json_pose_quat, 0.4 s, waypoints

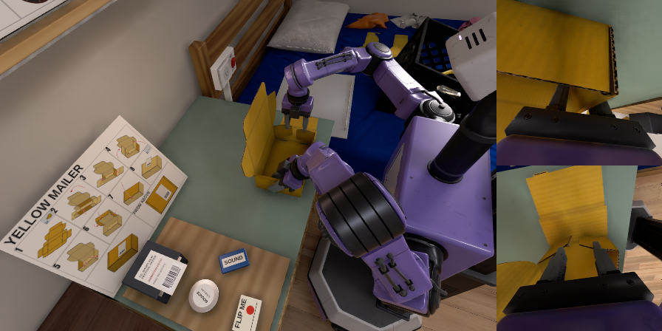R 448 -179 76, -1 0 -100, -99 -12 1, 51. L 436 48 36, 59 5 -81, -13 99 -3, 37. Base. Camera 249 468 751, 33 -50 -80, -89 -44 -10
{"right": {"position": [0.448, -0.179, 0.076], "rotation": [0.004, 0.749, -0.663, -0.001], "gripper": 0.051}, "left": {"position": [0.436, 0.048, 0.036], "rotation": [0.311, -0.068, 0.948, 0.005], "gripper": 0.037}, "base": [0.000, 0.000, 0.000]}

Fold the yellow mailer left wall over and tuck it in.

{"right": {"position": [0.448, -0.178, 0.070], "rotation": [0.003, 0.751, -0.661, -0.001], "gripper": 0.053}, "left": {"position": [0.436, 0.057, 0.031], "rotation": [0.307, -0.054, 0.949, 0.048], "gripper": 0.016}}
